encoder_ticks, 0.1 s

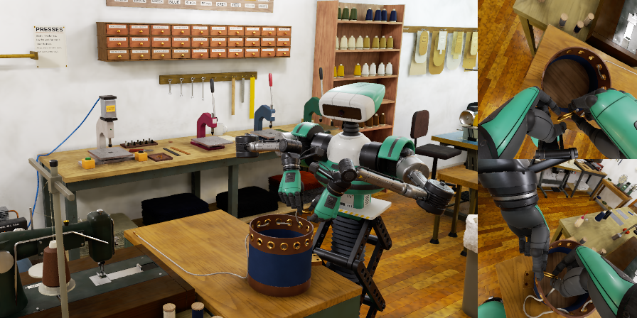R joints 97 24 -79 95 80 -76 55, 480 63 1105, -25 14 -96, 91 37 -18, 0, tips 15 38 124, 17 56 126, 7 45 63, -10 42 56, -22 41 51. L joints 79 49 -60 99 100 -88 90, 468 96 1099, -43 -72 -54, -61 -21 76, 8, tips 16 -30 124, 16 -63 125, 7 -44 70, -10 -41 62, -22 -40 56. Torso joints 296. Base. Camera 1875 933 1708, -75 -61 -25, -64 77 2
3151,2318,1154,3126,2960,1179,2674,0,15,38,124,17,56,126,7,45,63,-10,42,56,-22,41,51,2945,2610,1361,3171,3183,1046,3074,8,16,-30,124,16,-63,125,7,-44,70,-10,-41,62,-22,-40,56,296,0,0,2048

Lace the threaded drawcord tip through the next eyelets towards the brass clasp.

3151,2318,1154,3126,2960,1179,2674,0,16,48,121,18,46,122,7,45,62,-11,42,56,-21,41,51,2947,2610,1363,3164,3185,1043,3068,8,15,-30,124,16,-63,125,7,-44,72,-10,-42,65,-22,-40,57,296,0,0,2048
